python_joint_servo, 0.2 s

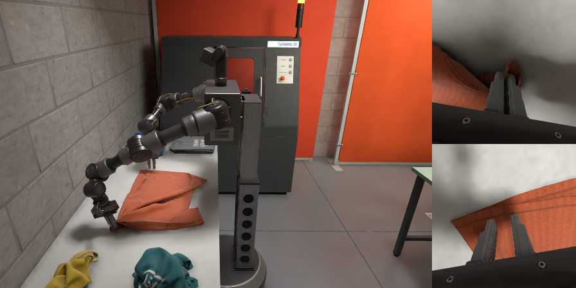R joints 73 25 -108 87 -64 -14 72, 495 -202 41, 0 1 -100, -98 19 1, 22. L joints 73 13 -141 25 -63 44 23, 564 387 30, -29 0 -96, 96 0 -29, 4. Torso joints 856. Base. Camera 89 1522 934, -1 -92 -39, -100 1 1
right.servo_j([1.279, 0.435, -1.884, 1.523, -1.118, -0.236, 1.264])
right.gripper.move(0.022)
left.servo_j([1.267, 0.229, -2.456, 0.428, -1.093, 0.774, 0.399])
left.gripper.move(0.004)
torso.move(0.856)
base.move(0.000, 0.000, 0.000)

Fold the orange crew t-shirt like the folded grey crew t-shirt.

right.servo_j([1.264, 0.430, -1.885, 1.516, -1.112, -0.259, 1.288])
right.gripper.move(0.038)
left.servo_j([1.267, 0.229, -2.458, 0.427, -1.092, 0.776, 0.400])
left.gripper.move(0.000)
